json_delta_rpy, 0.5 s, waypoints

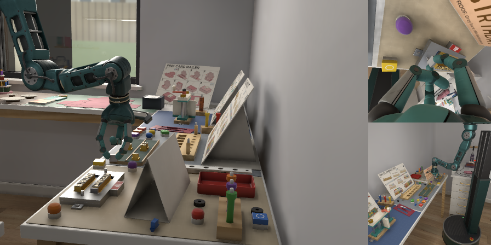R 369 -238 67, -15 -38 -91, -35 -84 41, 26, tips 0 30 107, 16 9 152, -14 8 153. Base. Camera 281 -1251 372, 27 94 -20, 96 -27 4

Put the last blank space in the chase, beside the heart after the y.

{"arm": {"position": {"x": -15.2, "y": -44.2, "z": -24.2}, "rotation": {"roll": -0.5, "pitch": 0.1, "yaw": 0.3}, "grip": 0.08, "thumb": {"thumb_x": 0.0, "thumb_y": 0.2, "thumb_z": -0.7}, "index": {"index_x": -9.4, "index_y": -5.2, "index_z": -4.9}, "middle": {"middle_x": 10.9, "middle_y": -6.4, "middle_z": -5.6}}}
